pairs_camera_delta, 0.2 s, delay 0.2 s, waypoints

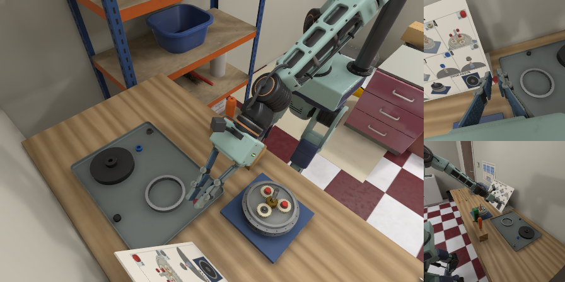R -31 126 587, -56 81 15, -69 -56 46, 15. Base. Camera 697, 2 -64 -77

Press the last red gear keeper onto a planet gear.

position x=+50 y=-9 z=-8 rotation rx=-0.4 ry=+0.4 rz=+0.2 grip=-15 | base forward=+0 left=+0 turn_left=+0.0
